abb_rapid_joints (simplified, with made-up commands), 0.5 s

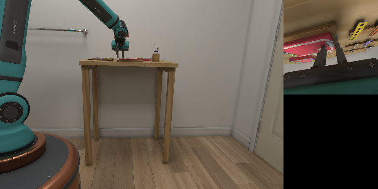R joints 23 7 112 50 39 -78, 778 -189 834, 63 25 -73, -36 93 0, 25. Camera -444 -681 869, 94 25 -23, 26 -96 3
MoveAbsJ [23.0,7.2,111.5,49.6,38.6,-77.8], v10, fine, tool0;
g_MoveTo 24.7;

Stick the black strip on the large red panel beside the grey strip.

MoveAbsJ [17.8,7.8,106.6,44.3,37.6,-67.5], v150, fine, tool0;
g_MoveTo 24.8;
